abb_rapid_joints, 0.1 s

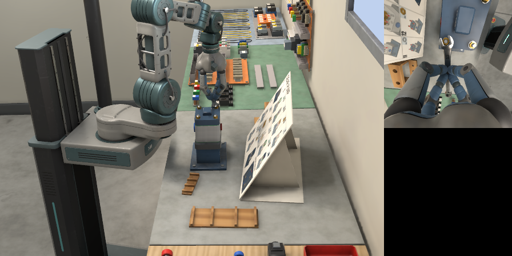R joints 12 -78 -5 123 0 62 -88, 332 225 995, 0 -1 -100, -91 42 0, 9, tips 0 -15 158, 12 0 159, 0 13 158, -13 0 158. Torso joints 585. Base. Camera 767 -1436 1713, -27 86 -44, 96 27 -5
MoveAbsJ [11.5,-78.4,-5.1,123.5,-0.1,62.0,-88.1], vmax, fine, tool0;
g_MoveTo 8.5;
Set_thumb [0.0,-14.6,157.6];
Set_index [11.9,0.0,158.7];
Set_middle [0.0,13.0,158.2];
Set_ring [-12.9,0.0,158.1];
Set_torso [584.7];
Set_base [0.0,0.0,0.0];

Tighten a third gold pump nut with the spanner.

MoveAbsJ [11.0,-75.6,-3.7,121.7,-0.2,62.3,-78.9], vmax, fine, tool0;
g_MoveTo 0.0;
Set_thumb [0.0,-0.3,149.6];
Set_index [-13.0,0.0,143.4];
Set_middle [0.0,-9.1,144.5];
Set_ring [10.7,0.0,143.8];
